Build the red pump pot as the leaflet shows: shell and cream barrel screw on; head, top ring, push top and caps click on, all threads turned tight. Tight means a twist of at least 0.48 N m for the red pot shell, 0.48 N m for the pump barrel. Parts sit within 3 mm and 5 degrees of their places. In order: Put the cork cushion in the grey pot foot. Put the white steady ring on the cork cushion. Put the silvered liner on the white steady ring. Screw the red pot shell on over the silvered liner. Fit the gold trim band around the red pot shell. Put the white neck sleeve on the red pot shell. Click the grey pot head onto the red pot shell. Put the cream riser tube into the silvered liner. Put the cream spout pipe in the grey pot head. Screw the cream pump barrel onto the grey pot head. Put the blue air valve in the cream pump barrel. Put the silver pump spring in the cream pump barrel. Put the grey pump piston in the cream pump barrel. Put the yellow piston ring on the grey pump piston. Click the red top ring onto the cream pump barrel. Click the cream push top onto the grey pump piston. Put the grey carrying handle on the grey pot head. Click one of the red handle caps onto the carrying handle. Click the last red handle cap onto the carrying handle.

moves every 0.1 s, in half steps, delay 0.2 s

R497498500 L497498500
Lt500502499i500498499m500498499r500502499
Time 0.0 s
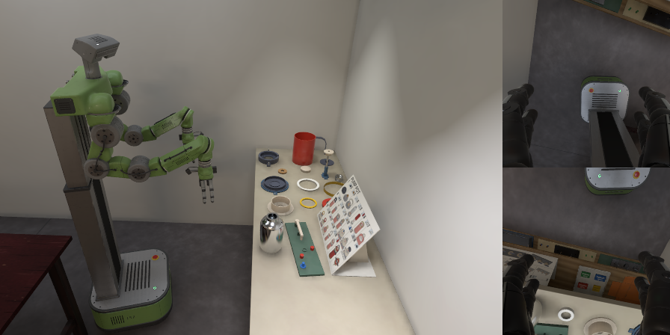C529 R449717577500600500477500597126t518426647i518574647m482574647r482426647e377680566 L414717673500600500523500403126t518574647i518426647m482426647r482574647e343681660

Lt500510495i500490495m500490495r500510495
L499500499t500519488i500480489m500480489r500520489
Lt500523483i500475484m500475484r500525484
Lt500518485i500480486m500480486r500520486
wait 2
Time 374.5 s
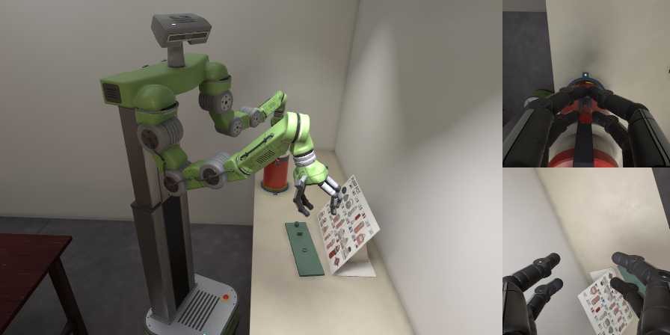C529 R551637437537591483419540542064t519460646i518540646m482540646r482460646e473627474 L545703703499600500600501494000t518508646i518495646m482485646r482515646e500644641

L496496499
L494496497
hold
hold
hold
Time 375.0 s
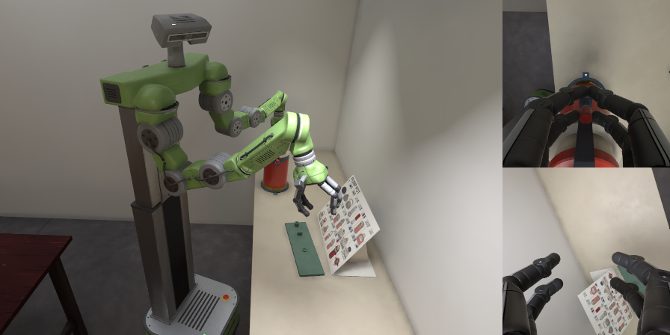C529 R551637437537591483419541542064t519460646i518540646m482540646r482460646e473627474 L545703703499600500600501494000t518508646i518495646m482485646r482515646e500644641

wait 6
Li500503499
L497500500
L497508497
L497518494i500503498
L497524494
L496522496
L496518499
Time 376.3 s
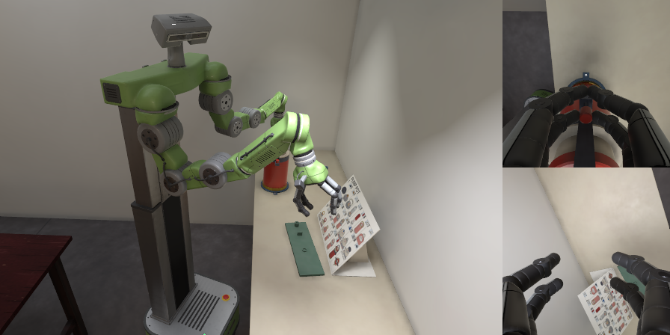C529 R551637437537591483419541542064t519460646i518540646m482540646r482460646e473627474 L545705703499600500600501494000t518508646i518495646m482485646r482515646e500646640

L496514499
L497508500500500500500
hold
Li500504499
hold
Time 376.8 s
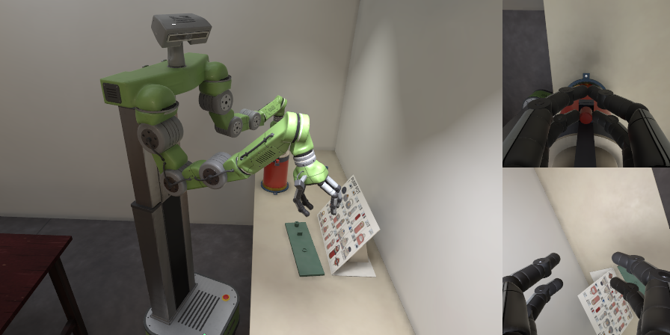C529 R551637437537591483419541542064t519460646i518540646m482540646r482460646e473627474 L545710703499600500600501494000t518508646i518495646m482485646r482515646e500647640

hold
hold
Lt500499499i500502498m500504498r500496499
Lt500504500i500496500m500501499r500499500
Lt500510500i500488500m500497500r500503500
Lt500512501i500485501m500495501r500505501
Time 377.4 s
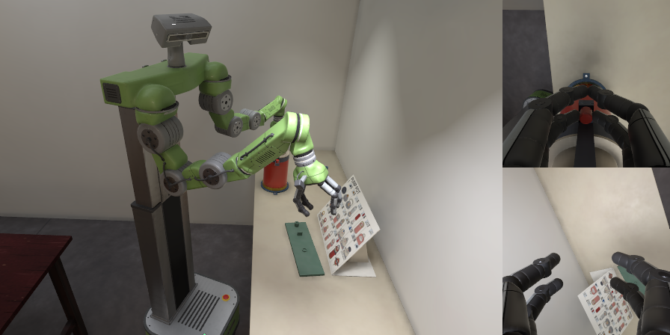C529 R551637437537591483419541542064t519460646i518540646m482540646r482460646e473627474 L545710703499600500600501494000t518509646i518494646m482485646r482515646e500647640

Lt500508501i500488501m500495501
Lr500503500
Lm500499500
hold
L497494497
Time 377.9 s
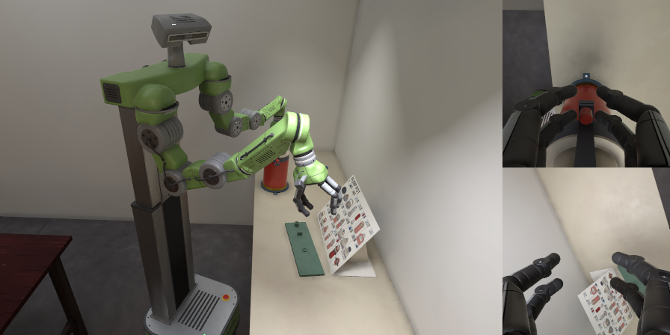C529 R551637437537591483419541542064t519460646i518540646m482540646r482460646e473627474 L545710703499600500600501494024t518520647i518480647m482480647r482520646e500647640

L497486497
L497480497
L497476497
L497480497
hold
hold
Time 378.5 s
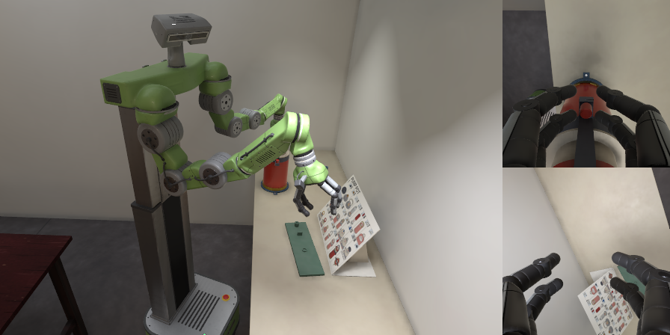C529 R551637437537591483419541542064t519460646i518540646m482540646r482460646e473627474 L545706703499600500600501494024t518520647i518480647m482480647r482520646e500646640

Lt500497500i500503500m500503500r500498500
Lt500494500i500505500m500505500r500496500
Li500505500m500505500r500496500
Lt500494500i500505500m500505500r500496500
Lt500495500i500505500m500506500r500496500
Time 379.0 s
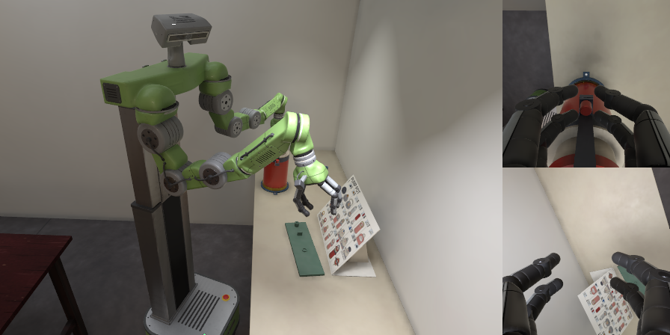C529 R551637437537591483419541542064t519460646i518540646m482540646r482460646e473627474 L545706703499600500600501494015t518515647i518484647m482484647r482517646e500646640

Lt500495500i500505500m500505500r500496500
Lt500495500i500506500m500506500r500496500
Lt500495500i500506500m500506500r500496500
Lt500495500i500506500m500506500r500496500
Li500505500r500496501
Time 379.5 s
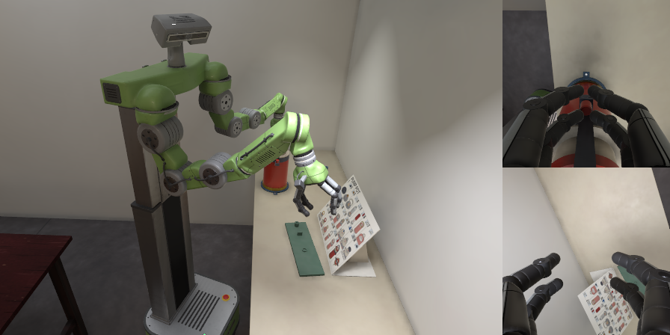C529 R551637437537591483419541542064t519460646i518540646m482540646r482460646e473627474 L545706703499600500600501494001t518507647i518491647m482491647r482512646e500646640

Lr500495500
L497502500r500495500
L497508500t500496498i500506497m500505498r500496498
L497510497t500495498i500507497r500496498
L497512497m500506498
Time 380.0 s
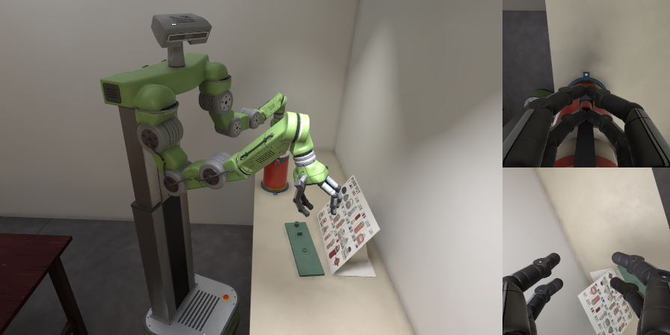C529 R551637437537591483419541542064t519460646i518540646m482540646r482460646e473627474 L545706703499600500600501494000t518506648i518493648m482494647r482508647e500646640

L497516497t500495498i500508497m500506498r500495498
L497518497m500506498
Lr500495498
hold
L499510499i500507497
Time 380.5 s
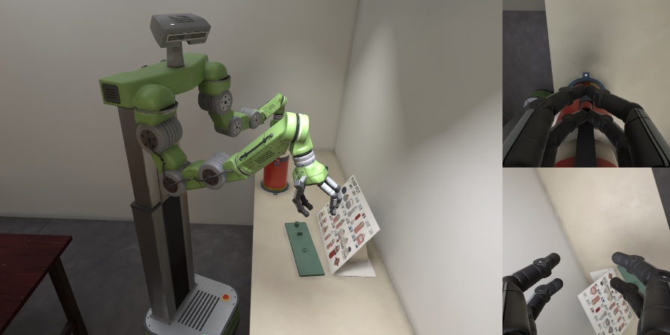C529 R550637436537591483419541542064t519460646i518540646m482540646r482460646e473627474 L545706703500600500600500494000t518505647i518494648m482495646r482508646e500646641

L499502499t500496498
L499492499
L497484497
R496498499 L497482497i500506497r500495498
hold
Lt500496498
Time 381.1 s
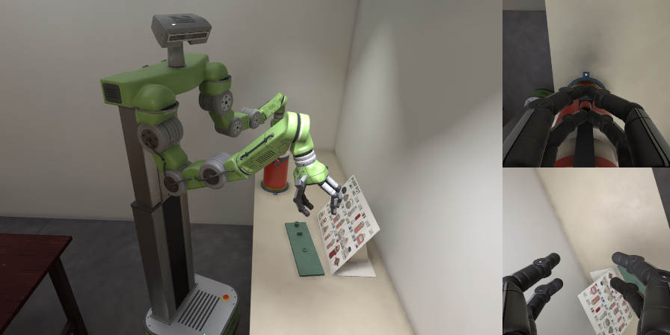C529 R551637437537591483419540542064t519460646i518540646m482540646r482460646e473627474 L545705703499600500600501494000t518506647i518494647m482496647r482508646e500646640

L496498499t500497498m500505498
hold
Lt500497498r500496498
hold
L497500500i500505498m500504498
